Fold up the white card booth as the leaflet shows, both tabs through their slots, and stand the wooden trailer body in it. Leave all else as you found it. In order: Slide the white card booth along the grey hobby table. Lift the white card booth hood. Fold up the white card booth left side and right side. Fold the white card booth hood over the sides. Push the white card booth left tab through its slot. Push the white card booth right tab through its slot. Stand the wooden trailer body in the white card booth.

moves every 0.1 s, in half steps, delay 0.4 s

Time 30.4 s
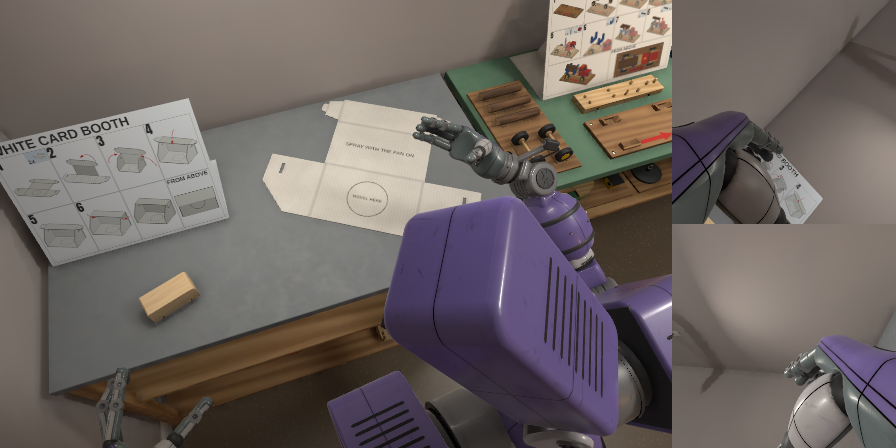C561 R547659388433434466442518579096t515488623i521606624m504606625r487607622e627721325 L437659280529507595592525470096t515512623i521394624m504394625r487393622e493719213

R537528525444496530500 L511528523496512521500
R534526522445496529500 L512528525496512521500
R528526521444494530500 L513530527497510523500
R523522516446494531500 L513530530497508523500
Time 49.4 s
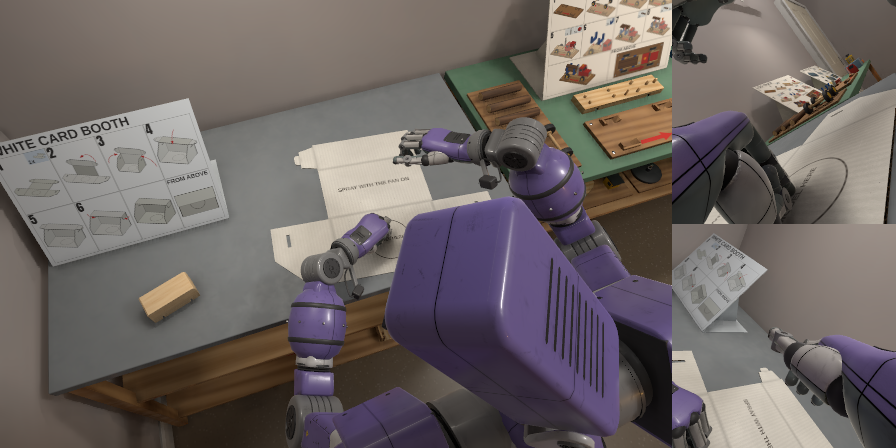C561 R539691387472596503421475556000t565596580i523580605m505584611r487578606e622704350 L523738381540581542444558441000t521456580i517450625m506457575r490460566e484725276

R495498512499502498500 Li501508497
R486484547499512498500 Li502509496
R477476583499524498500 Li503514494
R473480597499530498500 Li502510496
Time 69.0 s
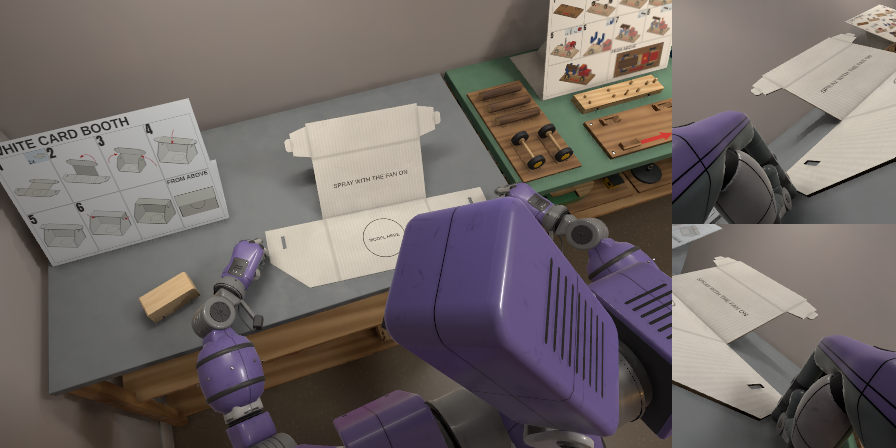C561 R591738401461582543444442560000t521544580i517547624m506544574r490540566e657710301 L452738368516582555477558422000t521456580i518453624m506457575r490460566e465718257

L522450506514514492500
L525454507512514493500i499496501
L527462507507510496500
L514496504500502500500i499495502
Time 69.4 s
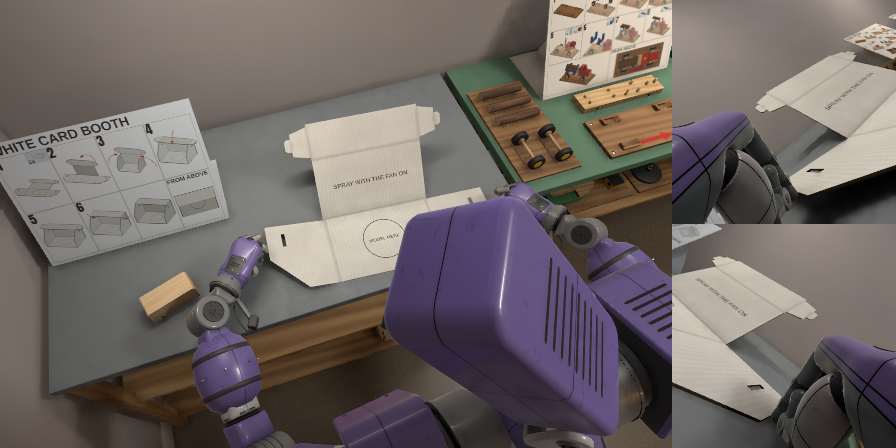C561 R591738401461582543444442559000t521544580i517547624m506544574r490540566e657710302 L453729368521577560473564428000t521456580i518455623m506457575r490460566e465718258

L495538499494494501500
R494502497 L487560498488490503500i499494502
R494498497498498501500 L493564500484488505500i498493502
R495488496502496503500 L500552500486490504500i498492502
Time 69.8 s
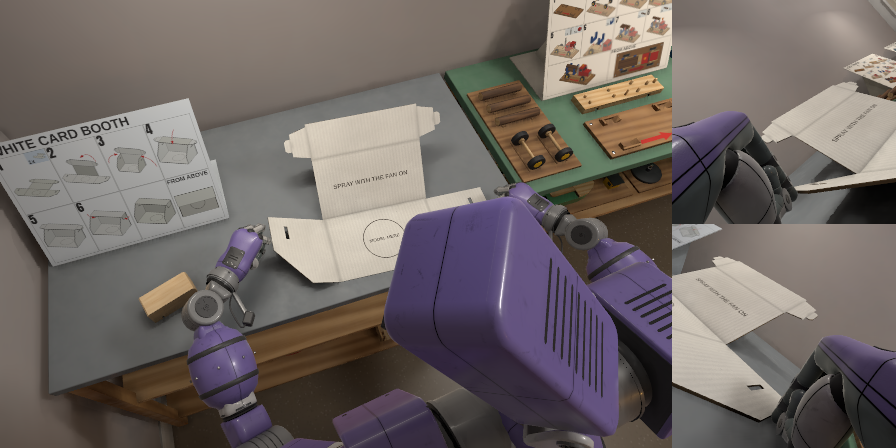C561 R591738401461582543444442559000t521544580i517547624m506544574r490540566e657710302 L456719369528572564470570435000t521456580i518456623m506457575r490460566e464717260

R495476496506492506500i499503501 L505538501489494502500
R492466498507490508500 L505520501494498501500i498492502
R489460497508490509500i499505502
R484454496509488511500 Li498492502
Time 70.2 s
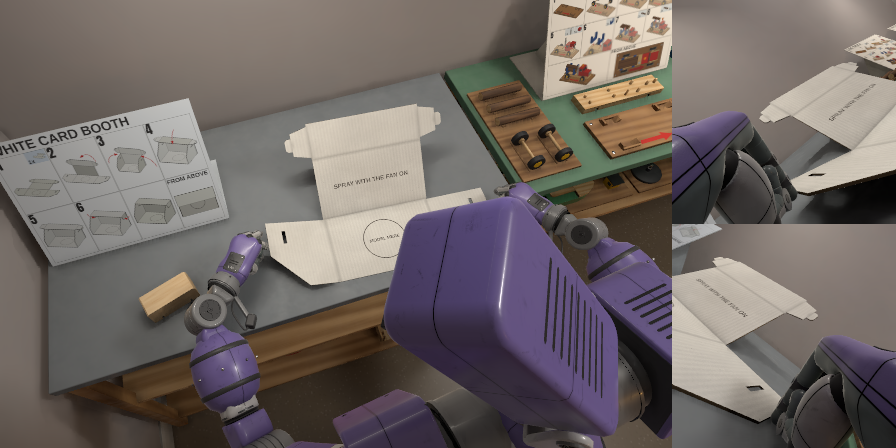C561 R591737401461581542444442559000t521544580i518544623m506544574r490540566e657710301 L452731368520578559474563427000t521456580i517454624m506457575r490460566e465718258

R480452493510486513500i498507502 Li498491502
R475454493507488512500i498509503 L508502502
R474460494504490507500
R486496496498496501500 Li498490503
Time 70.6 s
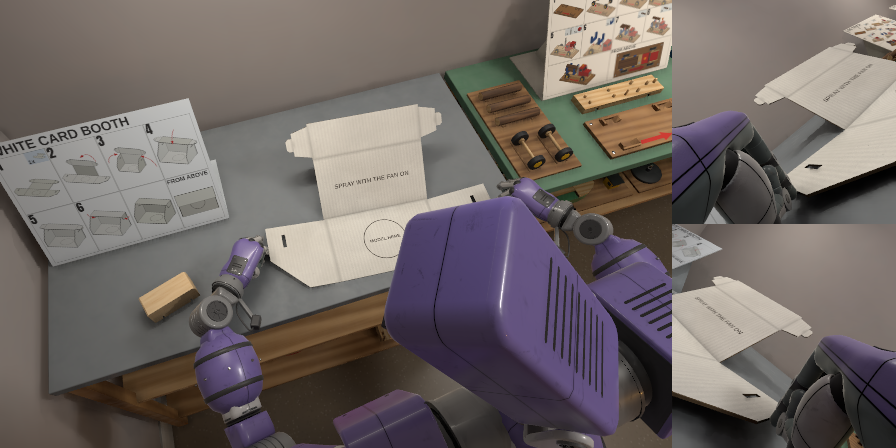C561 R591729401454577545444436552000t521544580i518543623m506544574r490540566e657710301 L452734368518580557475560424000t521456580i517454624m506457575r490460566e465718257

R507538500494504497500i498509502 L506498503501502497500
R515560503491510492500i498509502 L504490502503504498500
R514564504489512488500 L501484502505506497500
R514552508i498509502 L493498504505504497500
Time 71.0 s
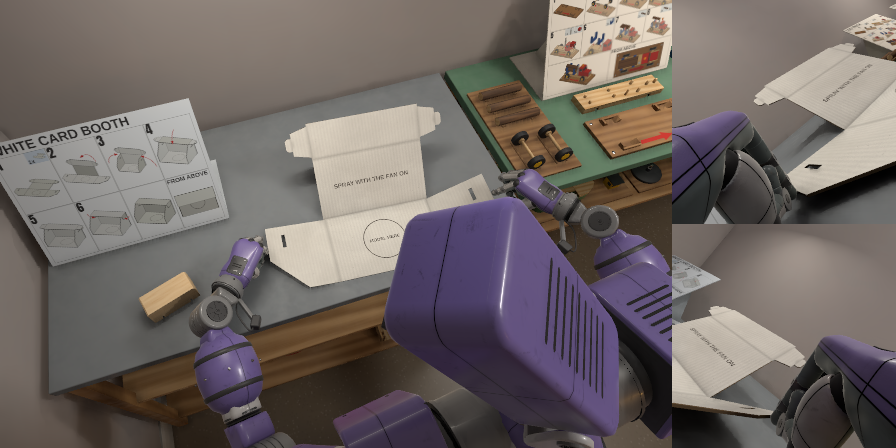C561 R587719400446571545444430545000t521544580i517546624m506544574r490540566e656710303 L452734368518580557475560424000t521456580i517453624m506457575r490460566e465718257

R516540512 L482516506505504497500i499495501
R513524511i499503501 L484518505i500501500
Ri500498500 Li501506498
Ri501497499 Li501506498
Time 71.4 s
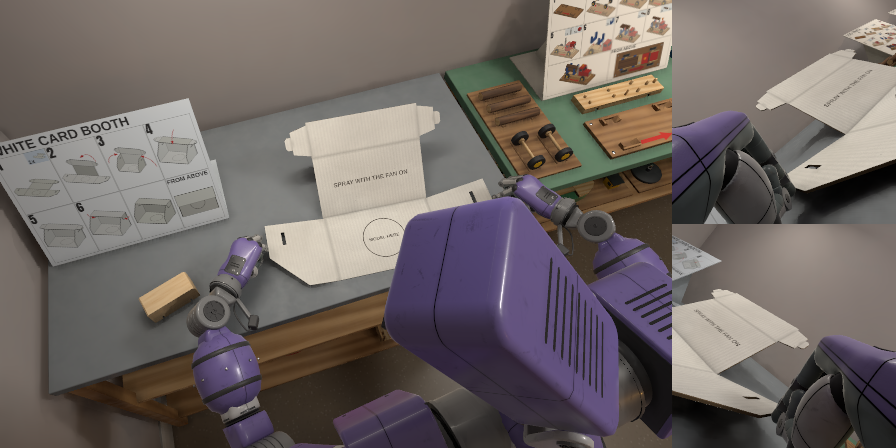C561 R591731401454577544444437553000t521544580i517548625m506544574r490540566e656711301 L451732368520579558474562426000t521456580i516447626m506457575r490460566e465718258

hold
Li501503499
Ri500499500 Li500503499
R498502501 L502502503
